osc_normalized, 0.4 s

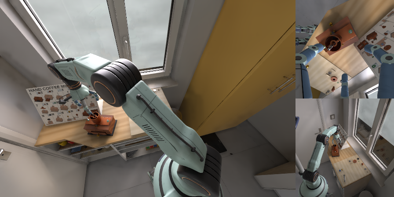R 540 317 237, -4 1 -100, 100 -4 -4, 106, tips 0 -64 147, 52 30 147, -51 30 147. Base. Camera 37 172 733, 57 -31 -76, -48 -88 0

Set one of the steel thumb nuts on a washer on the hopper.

[0.094, -0.583, 0.029, 0.001, -0.010, 0.015, -0.05, 0.000, 0.067, 0.000, -0.076, -0.045, 0.000, 0.077, -0.044, 0.000, 0.000, 0.000, 0.000]
